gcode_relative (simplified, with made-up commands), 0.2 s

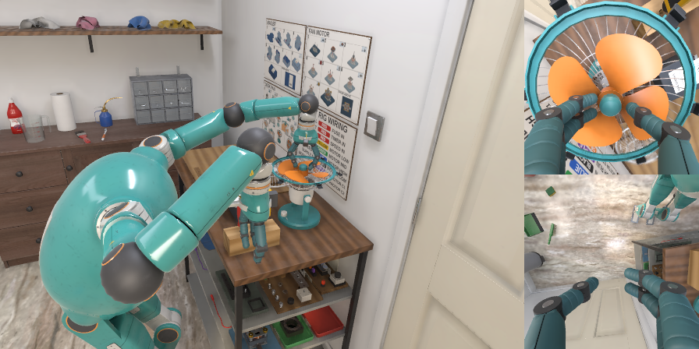R 361 -362 331, 1 0 -100, -17 99 -1, 36, tips 0 -27 145, 12 26 147, -12 26 146. L 610 247 242, 0 1 -100, -96 27 0, 40, tips 0 29 146, 12 -28 147, -12 -28 147. Base. Camera 287 -989 821, 12 89 -44, 99 -12 3

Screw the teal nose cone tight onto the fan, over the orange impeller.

T2 G91 G1 X-0.7 Y-1.3 Z0.1 A0.0 B0.0 C18.7 S40.2
